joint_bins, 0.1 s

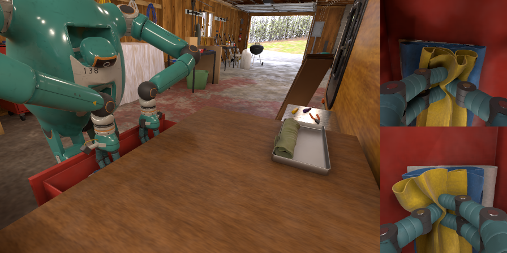R joints 73 45 -102 116 58 -63 -86, 291 -126 709, -1 -1 -100, -100 -4 1, 0, tips 0 -10 144, 12 2 145, -12 2 144. L joints 67 37 -93 113 -125 72 99, 287 77 707, 0 0 -100, 100 4 0, 0, tips 0 10 144, 12 -3 145, -12 -4 144. Torso joints 481. Base. Camera 810 -473 1138, -47 78 -41, 85 53 3

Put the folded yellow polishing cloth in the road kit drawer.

127 128 128 127 127 128 128 0 128 128 128 128 128 128 128 128 128 128 127 128 127 128 128 128 0 128 128 128 128 128 128 128 128 128 128 128 128 128
